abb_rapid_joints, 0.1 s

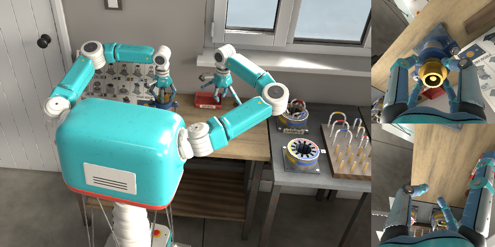R joints 94 74 -66 109 -73 98 -101, 438 -282 237, 1 1 -100, 92 -38 0, 28, tips 0 -21 124, 96 0 109, 0 21 123, -96 0 108. L joints 107 25 -73 87 -77 91 -171, 418 -26 200, 1 0 -100, -25 97 0, 48, tips 0 29 122, 30 0 122, 0 -32 123, -31 0 122. Torso joints 325. Camera -933 -469 1247, 74 18 -65, 25 -97 2
T_ROB_R: MoveAbsJ [94.0,74.5,-66.0,108.5,-72.6,97.6,-100.7], vmax, fine, tool0;
T_ROB_R: g_MoveTo 28.4;
T_ROB_R: Set_thumb [0.0,-20.8,123.5];
T_ROB_R: Set_index [96.2,0.0,108.6];
T_ROB_R: Set_middle [0.0,21.0,123.5];
T_ROB_R: Set_ring [-96.4,0.0,108.5];
T_ROB_L: MoveAbsJ [107.3,24.8,-73.4,87.4,-76.8,91.2,-170.5], vmax, fine, tool0;
T_ROB_L: g_MoveTo 48.1;
T_ROB_L: Set_thumb [0.0,29.5,122.3];
T_ROB_L: Set_index [30.3,0.0,122.0];
T_ROB_L: Set_middle [0.0,-32.0,122.6];
T_ROB_L: Set_ring [-31.2,0.0,122.3];
Set_torso [324.6];

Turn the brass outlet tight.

T_ROB_R: MoveAbsJ [93.4,74.3,-66.3,108.8,-73.0,97.0,-100.7], vmax, fine, tool0;
T_ROB_R: g_MoveTo 28.1;
T_ROB_R: Set_index [96.2,0.0,108.8];
T_ROB_R: Set_middle [0.0,21.3,123.3];
T_ROB_R: Set_ring [-96.1,0.0,108.8];
T_ROB_L: MoveAbsJ [102.7,23.1,-68.3,87.5,-81.1,95.5,-171.4], vmax, fine, tool0;
T_ROB_L: g_MoveTo 33.2;
T_ROB_L: Set_thumb [0.0,4.5,110.3];
T_ROB_L: Set_index [-4.9,0.0,103.0];
T_ROB_L: Set_middle [0.0,6.1,101.3];
T_ROB_L: Set_ring [5.7,0.0,102.0];
Set_torso [329.7];
